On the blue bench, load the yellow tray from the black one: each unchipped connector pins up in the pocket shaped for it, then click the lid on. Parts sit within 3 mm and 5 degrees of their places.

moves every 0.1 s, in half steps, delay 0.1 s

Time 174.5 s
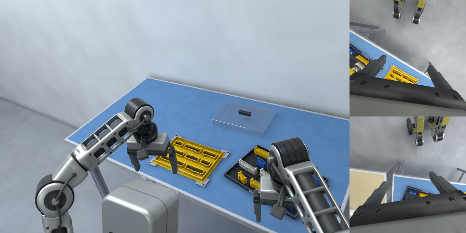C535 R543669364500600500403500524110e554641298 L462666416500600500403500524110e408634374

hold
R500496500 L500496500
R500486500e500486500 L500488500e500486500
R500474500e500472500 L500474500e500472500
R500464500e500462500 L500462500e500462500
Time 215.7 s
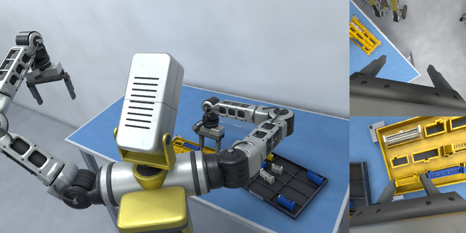C535 R502729495485597479419500558065e566672462 L378627475500600500400500496110e359606414

R506450500
R527436487500504500500
R550436469500510500500
R575454451500514500500
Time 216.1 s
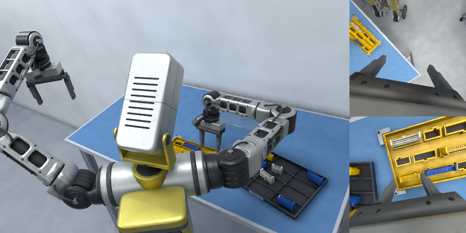C535 R504720494484597479420500559065e569668460 L378627475500600500400500496110e359606414

R590478438499518498500
R595490432497520499500
R597496429498520501500
R597496429500518500500
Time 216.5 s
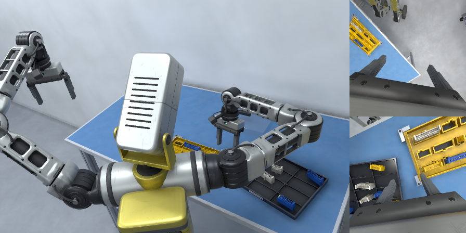C535 R523713482482597482428500569065e583665441 L378627475500600500400500496110e359606414

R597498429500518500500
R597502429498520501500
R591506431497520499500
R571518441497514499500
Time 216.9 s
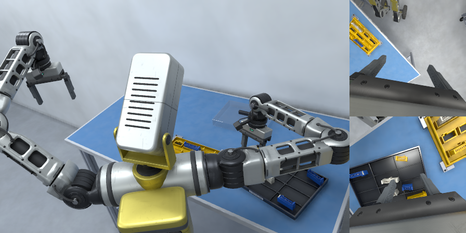C535 R544712466479597485439499579065e592662413 L378627475500600500400500496110e359606414

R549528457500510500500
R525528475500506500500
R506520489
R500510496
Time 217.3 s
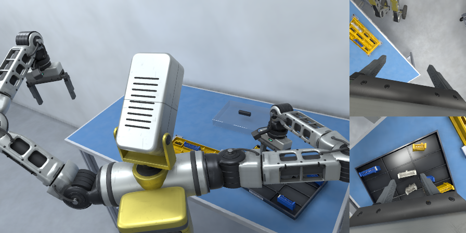C535 R555717456478597487446499584065e592659396 L378627475500600500400500496110e359606414

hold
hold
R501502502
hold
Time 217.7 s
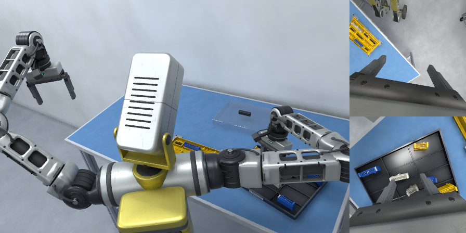C535 R555718456478597486446500584065e592659396 L378627475500600500400500496110e359606414

hold
hold
R510498483503498492500e499506475
R522498468507496486500e492500454
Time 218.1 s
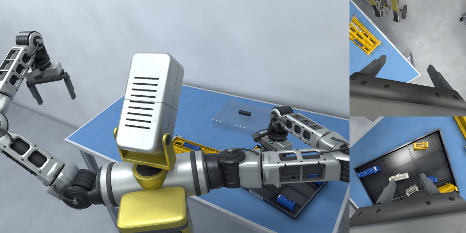C535 R556719455479597486446500584065e592659396 L378627475500600500400500496110e359606414

R519500471507496491500
R512500482504498494500
R506500493
hold
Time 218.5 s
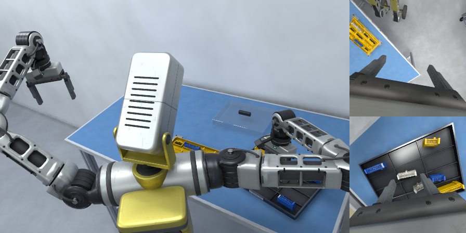C535 R559718450486598490444500583065e590658388 L378627475500600500400500496110e359606414

hold
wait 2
R499516496
R497532493
R494540491
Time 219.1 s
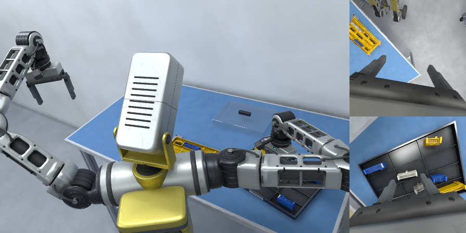C535 R559721450486598490444500583065e590658387 L378627475500600500400500496110e359606414

R496538495
R497528497
R497516499
hold
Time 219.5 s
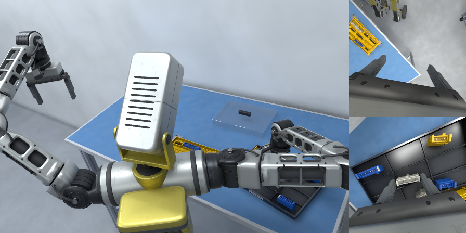C535 R558728449486598490444500583065e590657388 L378627475500600500400500496110e359606414

R499502498
hold
R500500500
R500500500500500500460
R500500500500500500460
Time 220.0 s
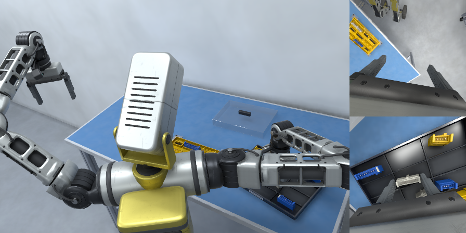C535 R558728448486598490444500583065e590657388 L378627475500600500400500496110e359606414

R500500500500500500460
R500500500500500500490
R500496500500500500490
R500478500500500500490
R499458503500502500500
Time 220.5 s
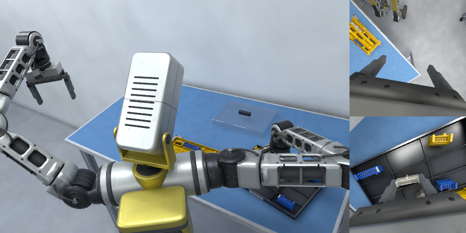C535 R558728448486598490444500583058e590657388 L378627475500600500400500496110e359606414

R487438512500514500500
R472428526500532500500e506516519
R448446547500560500500
R426472564500584500500
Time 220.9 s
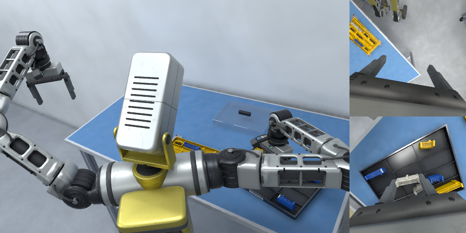C535 R555716451485599492455500589058e590659389 L378627475500600500400500496110e359606414

R417490568498592501500
R416498566501592502500
R419500560503590501500
R419500556502590499500
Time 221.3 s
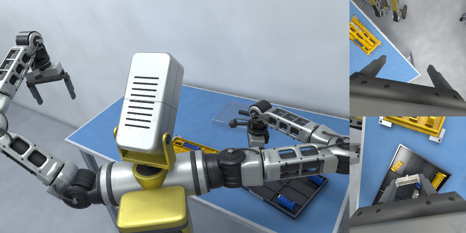C535 R538712465483599503519501598058e592661408 L378627475500600500400500496110e359606414

R420502553500588500500
R419502552501588502500
R418500548501590502500e452506618
R417500546500592500500
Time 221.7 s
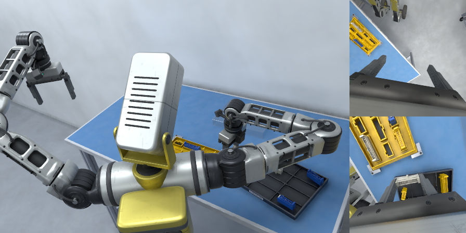C535 R521712477489599513575500566058e588664432 L378627475500600500400500496110e359606414

R415498545500594500500
R409500543500594500500
R406504540502596499500
R405512536502596499500
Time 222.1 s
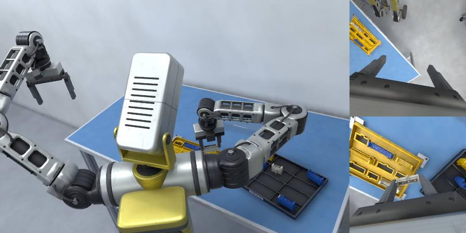C535 R502712487500599516600500502058e571665458 L378627475500600500400500496110e359606414

R416526527503582501500
R446546515501554502500
R474552506501528502500
R490538502
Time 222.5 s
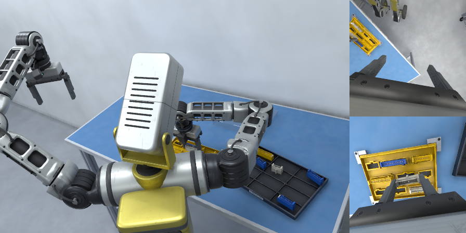C535 R484718493510599514584500446058e550669473 L378627475500600500400500496110e359606414

R498520501e500500500
R500508500500500500500e500498500
hold
hold
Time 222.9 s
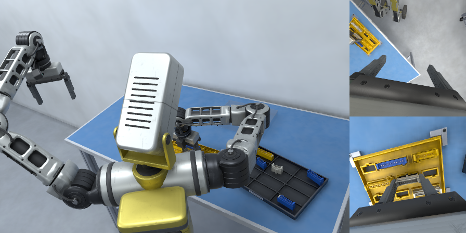C535 R483724494510598514582500442058e549671473 L378627475500600500400500496110e359606414

hold
hold
R500508500
R500514500
R500518500
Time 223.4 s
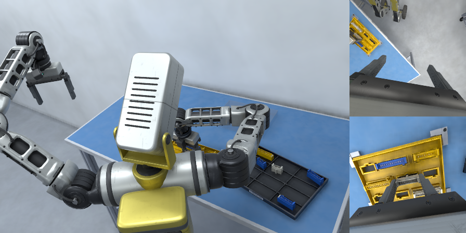C535 R483725494510598514582500442058e549672473 L378627475500600500400500496110e359606414

R498518501
R500516500
R500512500
hold
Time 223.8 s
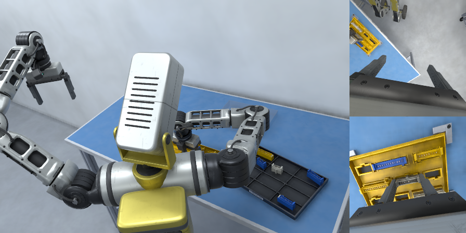C535 R483728494510598514582500442058e549673473 L378627475500600500400500496110e359606414

hold
hold
R500502500500500500510
R500502500500500500507
hold
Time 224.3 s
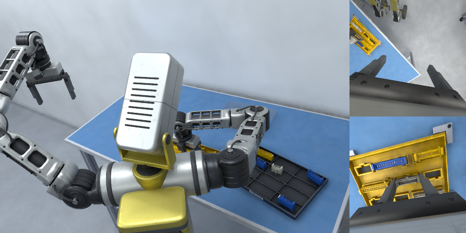C535 R483729494510598514582500442069e549674473 L378627475500600500400500496110e359606414

hold
R500484500
R499458498
R517438495500504500500
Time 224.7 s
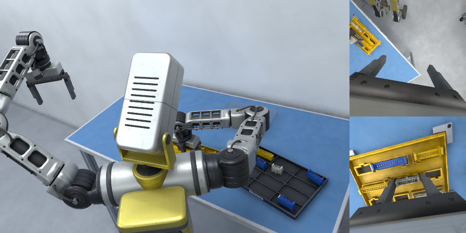C535 R483728494510598514582500442065e549673473 L378627475500600500400500496110e359606414

R555434491500506500500
R591448485502508499500
R617472479501512497500
R629488477501514497500
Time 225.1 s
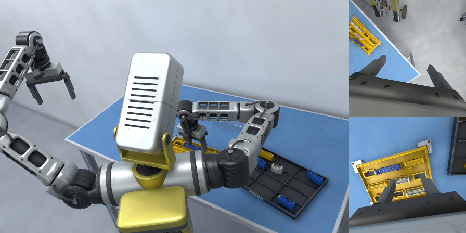C535 R494715492511598515579501439065e558667468 L378627475500600500400500496110e359606414

R631496471501514497500e599486402
R630498465501514497500
R628498460501514497500
R626498454501514497500
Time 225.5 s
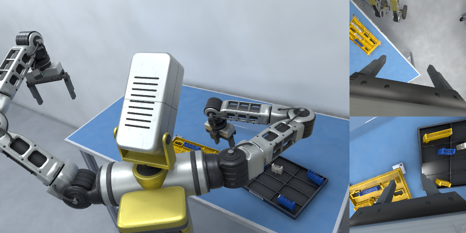C535 R523713485513598515572501431065e580665447 L378627475500600500400500496110e359606414

R624498450501514497500
R622498445501514497500
R620498439501514497500
R616496434501514497500
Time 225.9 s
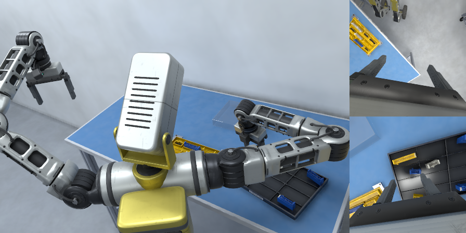C535 R550713474516598514565501424065e592662415 L378627475500600500400500496110e359606414

R614496431500514496500e487488359
R613500427500514496500e473494367
R610504424501514497500e461492376
R597512429501512497500e459490402
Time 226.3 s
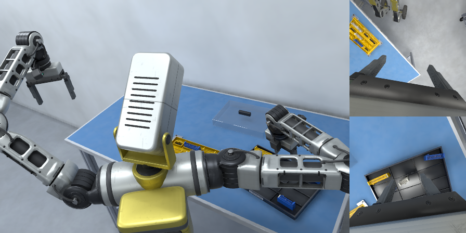C535 R575712459520597514557500418065e589659384 L378627475500600500400500496110e359606414

R575524444501510497500e466492432
R549528467501506497500e480498461
R525524486
R509516496
